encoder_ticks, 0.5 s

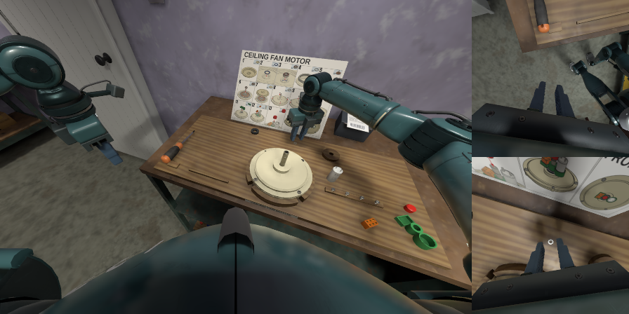R joints 78 32 -79 62 79 -90 20, 589 -246 48, 0 1 -100, 15 -99 -1, 25. L joints 123 70 -114 121 103 -91 3, 371 303 174, 1 0 -100, -71 -71 0, 20. Torso joints 388. Base. Head 0 48. Camera 108 0 464, 67 0 -74, 0 -100 0
2937,2411,1155,2756,2948,1026,2281,25,3448,2849,754,3425,3217,1015,2087,20,388,0,0,2048,2048,2595

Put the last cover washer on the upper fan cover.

2915,2399,1152,2731,2937,1051,2270,25,3447,2848,753,3424,3218,1015,2087,20,388,0,0,2048,2047,2594
